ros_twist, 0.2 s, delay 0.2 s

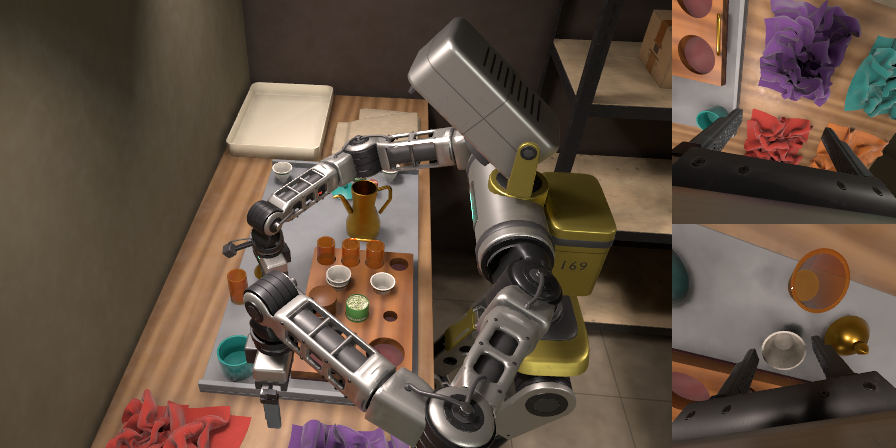R 520 -53 60, 0 0 -100, 50 -87 0, 74. L 420 340 252, 0 0 -100, 0 100 0, 110. Base. Camera 274 881 1063, 8 -76 -65, -99 -10 0

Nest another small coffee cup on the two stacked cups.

right_twist: {linear: {x: 0.000, y: 0.000, z: 0.000}, angular: {x: 0.00, y: 0.00, z: 0.00}}
right_gripper: {position: 0.051}
left_twist: {linear: {x: 0.000, y: 0.000, z: 0.000}, angular: {x: 0.00, y: 0.00, z: 0.00}}
left_gripper: {position: 0.110}
cmd_vel: {linear: {x: 0.000, y: 0.000}, angular: {z: 0.00}}
